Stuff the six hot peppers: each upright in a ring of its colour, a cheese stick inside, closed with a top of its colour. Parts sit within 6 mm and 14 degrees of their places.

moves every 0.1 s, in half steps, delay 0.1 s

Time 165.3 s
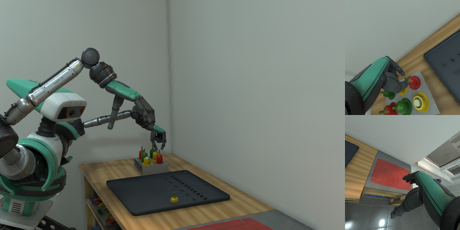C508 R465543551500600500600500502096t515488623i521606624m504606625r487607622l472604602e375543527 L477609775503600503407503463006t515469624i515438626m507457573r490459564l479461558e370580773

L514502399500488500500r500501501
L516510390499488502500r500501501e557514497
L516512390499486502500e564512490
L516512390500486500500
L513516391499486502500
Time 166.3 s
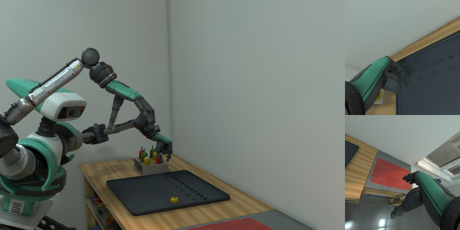C508 R465544551499600500600501502096t515488623i521606624m504606625r487607622l472604602e375543527 L485613722502600501418502442007t515469624i515437626m507456574r490460566l479461559e403588764

L515516392500484500500e584508433
L514516389497486500500e579500426
L513516391497486500500e571480426
L515518392500486500500e567462422
L515516392500486500500e560450415
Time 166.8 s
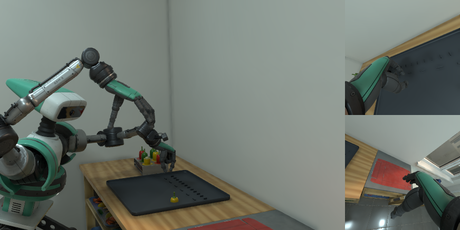C508 R465543551500600500600500502096t515488623i521606624m504606625r487607622l472604602e375543527 L488617697501600501426501433007t515469624i515437626m507456574r490460566l479461559e424587747

L515514392499486502500e552446409
L513512393497488500500e543446407
L511514404497490500500e533454410
L510512418498492499500e522460422
L508504441498494499500e513468438
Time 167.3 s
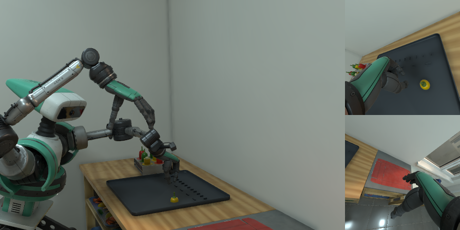C508 R465544551499600500600501502096t515488623i521606624m504606625r487607622l472604602e375543527 L492622668500600501435501424007t515469624i515437626m507456574r490460566l479461559e437575725

L504504464498496499500e508482459
L503500482
hold
L500498500
hold
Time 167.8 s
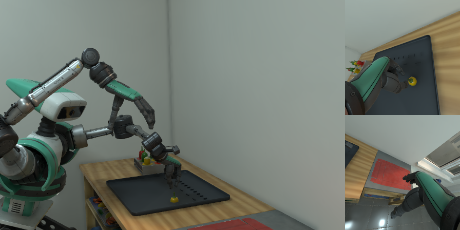C508 R465544551499600500600501502096t515488623i521606624m504606625r487607622l472604602e375543527 L494623659501600500438501422007t515469624i515437626m507456574r490460566l479461559e439570715

hold
L500512500502500501500
L499524502500500503500
L499534502
L502534501t500498500i501504500
L500528500t500496500i501506500
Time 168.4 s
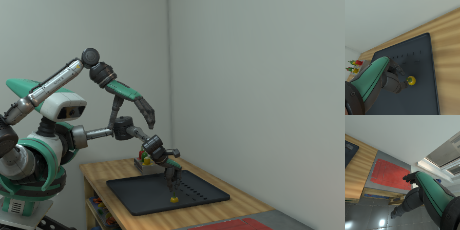C508 R465544551499600500600501502096t515488623i521606624m504606625r487607622l472604602e375543527 L494626659500600500438500422007t515469624i515437626m507456574r490460566l479461559e439573715

L500518500t500496500
Lt500496500i500504500
Lt500499500
Lt500496499i501505498m500500499r500500499l500500499
Lt500499500i500501500m499500500r499500500l500500501
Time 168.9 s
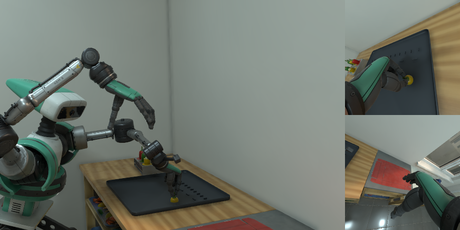C508 R465544551500600500600500502096t515488623i521606624m504606625r487607622l472604602e375543527 L494631659500600500438500422000t515465624i516443626m507456574r490460566l479461559e440575715

Lt500498499i501503499l501500500
Lt500496499i500504499m500500498r500500498l500500498
Lm500500497r500500497
L498486503
L496472509m500500497r500499498l501499498
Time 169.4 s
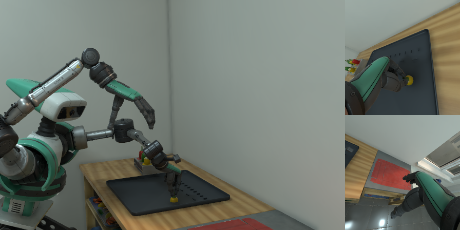C508 R465544551499600500600501502096t515488623i521606624m504606625r487607622l472604602e375543527 L494631659500600500438500422000t515464624i516445625m506456572r490460564l479461558e440575715

L489466539m500500497r500499498e488476536
L480470572l500499498e478476568
L472472599e464462587
L468472608e452466596
L467470612e445478596
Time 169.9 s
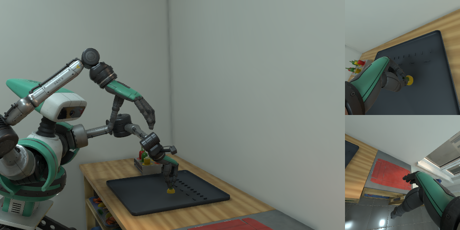C508 R465544551499600500600501502096t515488623i521606624m504606625r487607622l472604602e375543527 L491625668500600500438500422000t515464624i516445625m506456569r490459561l479460555e435569727

L467474612e438492596
L467474612
L467476612
L467476612502498501500
L467476612
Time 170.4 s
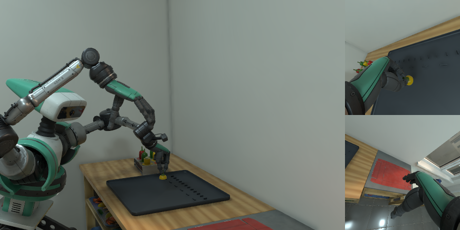C508 R465544551499600500600501502096t515488623i521606624m504606625r487607622l472604602e375543527 L482617700500600500437500422000t515464624i516445625m506456569r490459561l478460555e418567751

L467476612
L467478612e410520558
L469480614e409524550
L469480614e408528542
L467484612
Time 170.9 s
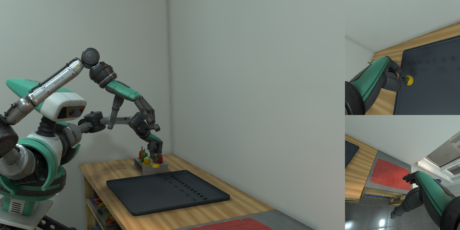C508 R465543551500600500600500502096t515488623i521606624m504606625r487607622l472604602e375543527 L473612728500600500438500422000t515464624i516445625m506456569r490459561l478460555e395572767

L466482614
L466486614
L467488612
L470492602
L475496588
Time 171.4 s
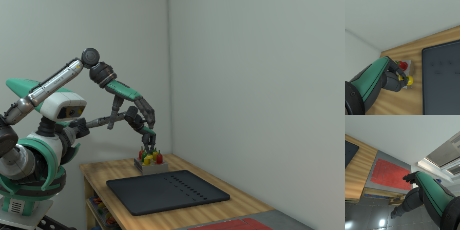C508 R465544551499600500600501502096t515488623i521606624m504606625r487607622l472604602e375543527 L465608757500600500438500422000t515464624i516445625m506456569r490459561l478460555e373581773

L483498564
L489500539
L495500516
L498500506
hold
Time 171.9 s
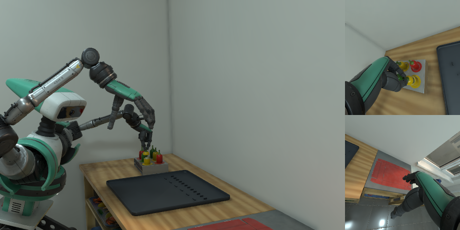C508 R465543551499600500600501502096t515488623i521606624m504606625r487607622l472604602e375543527 L460607772500600500438500422000t515464624i516445625m506456569r490459561l478460555e365584773

hold
hold
L503498500505500496500t501496499
L504498498506500495500
L503508500505500496500
L500520500e491510499
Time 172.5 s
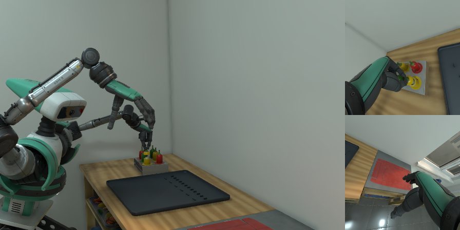C508 R465544551499600500600501502096t515488623i521606624m504606625r487607622l472604602e375543527 L461607772502600503438504422000t515464624i516445625m506456569r490459561l478460555e365584773

L500524500501500498500e491510499
L500520500t501497499i500503499e494508498
L500512500t500499500i500501500e496504499
L499508502t500501500i500499500
L500504500t500502500i500499500
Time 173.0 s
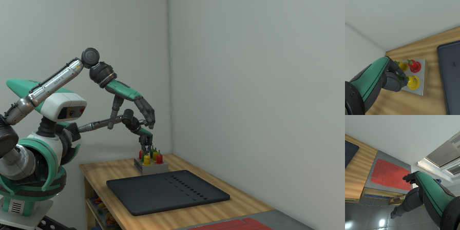C508 R465543551500600500600500502096t515488623i521606624m504606625r487607622l472604602e375543527 L461612772503600504438505422000t516464624i516445626m506456569r490459561l478460555e363586773

Lt500502500i500498500
Lt500503500i500497500
Li499496500
Li499495500m500500502r500500502l500500502
L500494500r500501503
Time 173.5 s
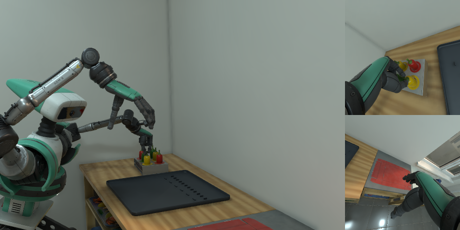C508 R465543551500600500600500502096t515488623i521606624m504606625r487607622l472604602e375543527 L461613772503600504438505422004t515468624i516441625m506456569r490459561l478460555e363586773

L500480500m500500502
L493466502t500504500i500495500m500500502r500500502l500500502
L476452510t500509500i500490500m500500502r500500502
L456444520t500514500i500485500m500500502
L438438527t500517500i500483500m500500502l501501501
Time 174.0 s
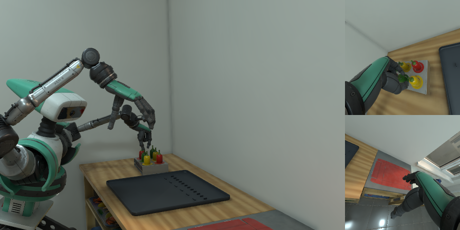C508 R465544551499600500600501502096t515488623i521606624m504606625r487607622l472604602e375543527 L458605773503600504438505422014t515473624i516433625m506456572r490460565l478460558e363586773

L426442533t500514500i500487500l501501501
L420446535e460528491
L421454534e460530491
L428466531e465528490
L438478527
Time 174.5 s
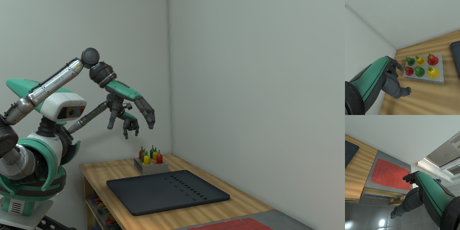C508 R465543551500600500600500502096t515488623i521606624m504606625r487607622l472604602e375543527 L440591781503600504438505422037t515489624i516417625m506456574r490460566l479461559e353591771

L456490520
L473498513
hold
hold
hold
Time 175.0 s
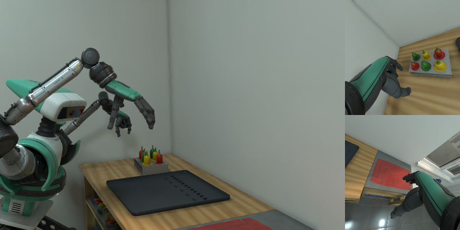C508 R465543551500600500600500502096t515488623i521606624m504606625r487607622l472604602e375543527 L431590785503600504438505422038t515490624i516417625m506456574r490460566l479461559e347595769

L500498500
hold
hold
L500500500
hold
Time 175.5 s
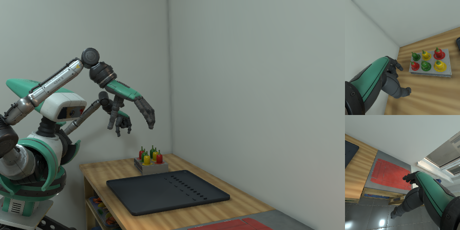C508 R465543551500600500600500502096t515488623i521606624m504606625r487607622l472604602e375543527 L431590785503600504438505422038t515490624i516417625m506456574r490460566l479461559e347595769

hold
hold
hold
hold
hold
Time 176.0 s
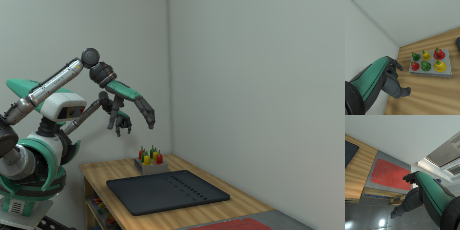C508 R465543551500600500600500502096t515488623i521606624m504606625r487607622l472604602e375543527 L431590785503600504438505422038t515490624i516417625m506456574r490460566l479461559e347595769

done
